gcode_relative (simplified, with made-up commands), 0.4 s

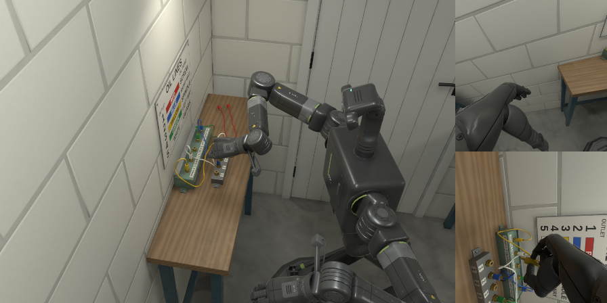R 463 -219 173, 18 -67 -72, 98 19 7, 1, tips 18 36 106, 18 58 107, 6 45 62, -10 43 56, -22 42 51. L 347 403 256, 0 -35 -94, -100 0 0, 96, tips 15 12 123, 21 -106 124, 4 -106 125, -13 -107 122, -28 -104 102. Base. Camera 522 955 1296, -6 -73 -69, -100 8 0

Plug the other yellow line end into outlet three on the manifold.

T1 G91 G1 X-12.4 Y-95.7 Z-28.4 A-18.7 B-3.1 C2.6 S0.0
T1 M100 (thumb) -1.4 -4.4 3.3
T1 M100 (index) -1.5 3.2 2.8
T1 M100 (middle) 0.0 0.9 0.0
T2 G91 G1 X-0.2 Y-0.3 Z0.2
